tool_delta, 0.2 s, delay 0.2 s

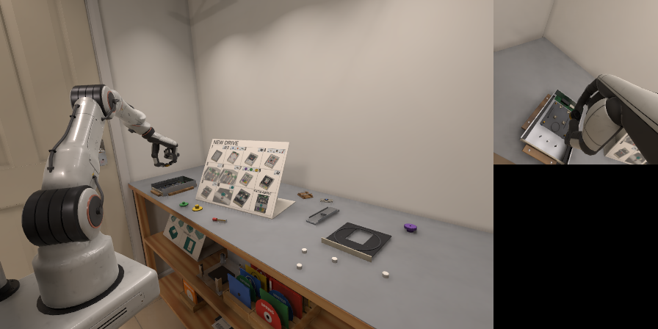R -432 289 1269, 1 100 0, 72 -1 69, 11, tips 25 43 154, 25 87 156, 9 64 89, -14 61 79, -31 60 72. Base. Camera 419, -2 23 97, 100 7 0

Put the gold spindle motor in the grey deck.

R500500540500500500489t501505498i501495498m500500500r499500500l501500500 B500500500
